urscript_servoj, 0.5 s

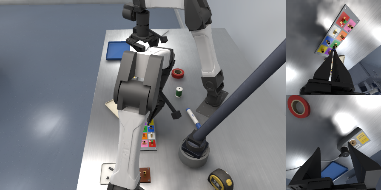R joints 0 24 76 79 90 3, 398 -294 116, 0 0 -100, 5 100 0, 75. L joints 70 27 87 72 106 43, 189 -4 55, 22 19 -96, 44 86 27, 5. Camera -146 482 687, 45 -60 -66, -80 -60 0
servoj([0.0071, 0.4250, 1.3285, 1.3848, 1.5667, 0.0578]) # right
rq_move(0) # right
servoj([1.2221, 0.4733, 1.5139, 1.2641, 1.8489, 0.7514]) # left
rq_move(239) # left

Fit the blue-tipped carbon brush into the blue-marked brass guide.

servoj([1.2757, 0.5171, 1.4780, 1.2691, 1.8517, 0.4489]) # left
rq_move(255) # left
